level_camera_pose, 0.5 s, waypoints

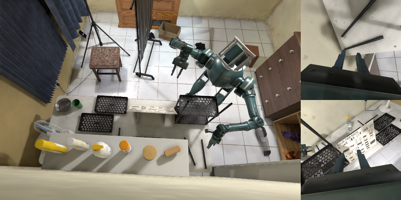R 205 1090 662, -35 70 -63, -87 0 48, 37. L 506 1406 192, -21 86 -46, 56 49 67, 32. Base. Camera 1582, 2 92 39, 100 -2 0
R551773416465570437413500548037 L627852298479586454556549567032 B500500500

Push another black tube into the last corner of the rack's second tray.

R552772417465570437413500548037 L627866284494583445591527531032
